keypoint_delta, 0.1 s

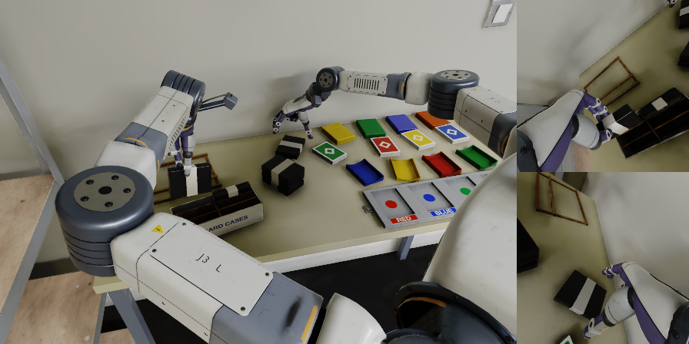R 93 618 963, -1 100 -1, -93 -1 36, 96, tips 15 -13 123, 24 106 124, 6 106 125, -10 40 66, -21 39 59. L -190 497 635, -4 97 -25, 43 -21 -88, 17, tips 15 -30 124, 24 -62 126, 7 -61 125, -10 -42 56, -22 -42 51. Base. Camera 671, -2 63 78, 100 3 0

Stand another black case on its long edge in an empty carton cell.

R501511502502501500502501501t500500499i500499500m500500500r500500500l500500500 L499510498491503514504497488t502487496i499507497m499507497r500500500l501500501 B500500500
